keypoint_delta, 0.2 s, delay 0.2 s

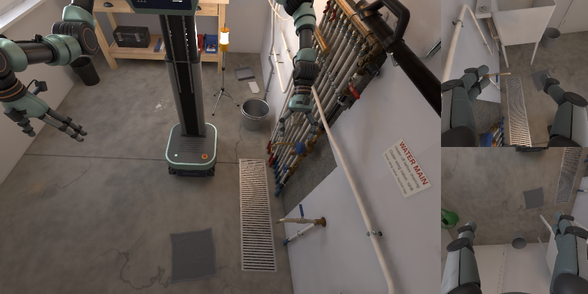R -479 461 363, 0 100 0, 100 0 -4, 126, tips 0 -75 146, 12 74 147, -12 74 147. L 302 584 469, -9 64 -76, -98 8 19, 86, tips 0 52 146, 12 -51 147, -12 -51 147. Camera 1624, 1 82 57, 100 -2 0

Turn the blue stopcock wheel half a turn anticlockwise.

R499500500501501500501500500 L511588541536462449545435487t500500500i500500500m500500500
